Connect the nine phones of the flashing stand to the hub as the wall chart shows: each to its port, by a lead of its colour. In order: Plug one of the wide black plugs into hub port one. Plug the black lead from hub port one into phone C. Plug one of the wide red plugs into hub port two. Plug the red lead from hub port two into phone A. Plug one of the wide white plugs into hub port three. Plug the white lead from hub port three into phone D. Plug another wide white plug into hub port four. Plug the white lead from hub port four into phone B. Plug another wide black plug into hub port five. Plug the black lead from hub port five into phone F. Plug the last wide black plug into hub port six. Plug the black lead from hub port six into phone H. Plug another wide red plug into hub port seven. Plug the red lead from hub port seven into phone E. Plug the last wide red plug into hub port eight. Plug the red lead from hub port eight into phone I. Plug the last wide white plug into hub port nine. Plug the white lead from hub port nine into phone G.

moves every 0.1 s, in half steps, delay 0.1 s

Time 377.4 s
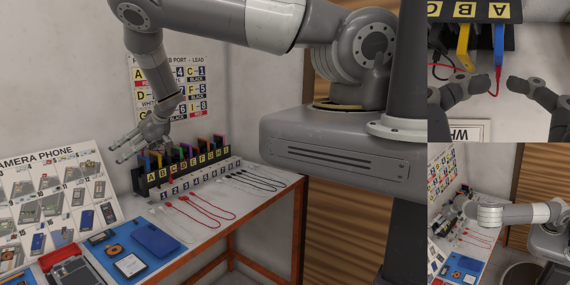C515 R430569495454576546427498431019t500478657i530625657m500520660r470625656e467464381

R522482478e506480478
R515488486e504488486
hold
hold
R502502501
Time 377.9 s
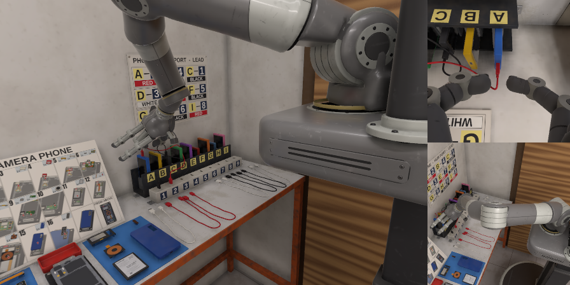C515 R435565491454576546428498431019t500478657i530625657m500520660r470625656e469459376

hold
hold
hold
Re505484510
Re517458529
Re525444543
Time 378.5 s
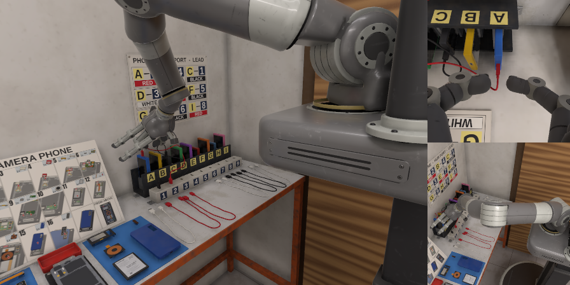C515 R435566491454576546427498431019t500478657i530625657m500520660r470625656e469458377

Re529442548
Re533446550
Re534452548
Re534456548
Re534460548
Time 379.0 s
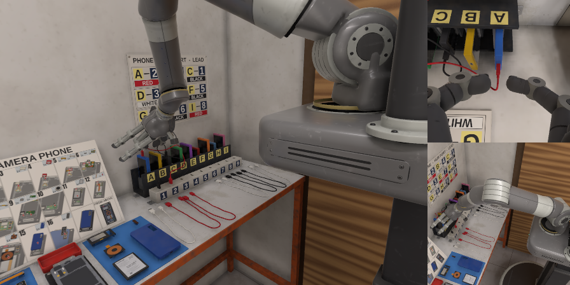C515 R435566491454576546427498431019t500478657i530625657m500520660r470625656e477444389

Re535466547
Re534472544
Re534474541
Re532478540
Re530480539
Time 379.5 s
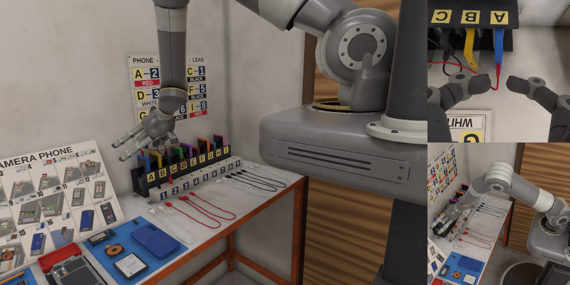C515 R435565491454576546427498431019t500478657i530625657m500520660r470625656e486435401

Re528484538
Re527486533
Re525488532
R500498500
hold
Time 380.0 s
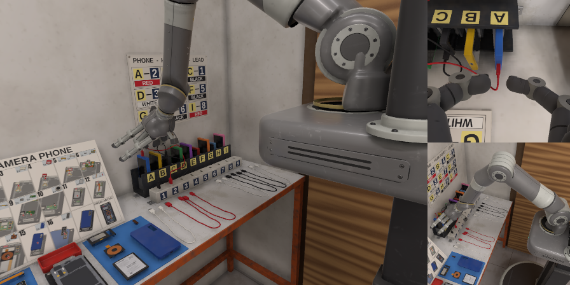C515 R435565491454576546427498431019t500478657i530625657m500520660r470625656e493431410

hold
R510498499498500499500t500496500m500504500
R524492498498500496500
R543488495494500494500
R555484494492498493500
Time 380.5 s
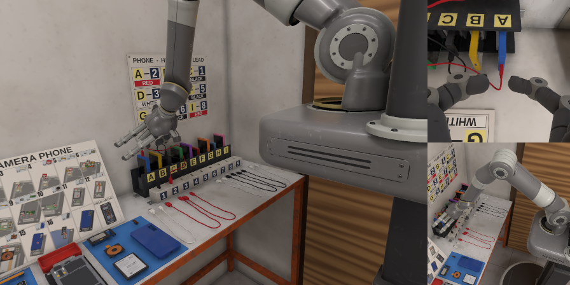C515 R438564490456578545427499431024t500475657i530625657m500523660r470625656e496429411

R570484493492498490500
R581484493490500489500
R585488490488500488500
R585494490488498488500
R587498491488498488500
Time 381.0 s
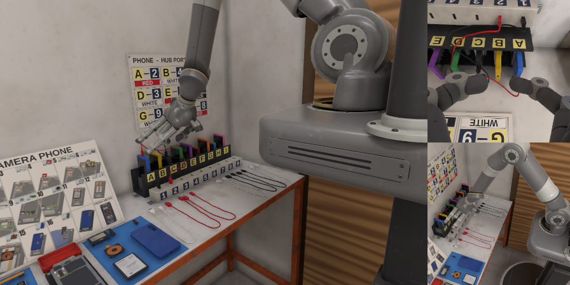C515 R460561488463585538428500431026t500474657i530625657m500524660r470625656e512419418

R585502490487500490500
R582506491489500491500
R577508492490498489500
R578512491488498488500
R582516491487500490500
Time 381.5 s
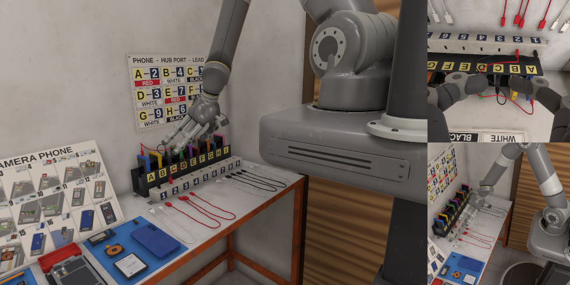C515 R482562485471591529429500430026t500474657i530625657m500524660r470625656e535414427

R585522490489500491500
R584526492490500489500
R575528491490500489500
R565526492491500492500
R550520495492500493500
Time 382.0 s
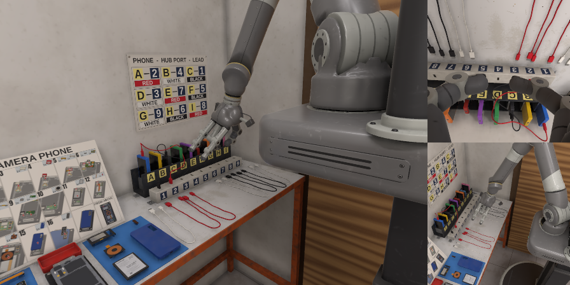C515 R505568483480596520429500430026t500474657i530625657m500524660r470625657e554416435

R531514495
R514508497497500498500
hold
R502500501
hold
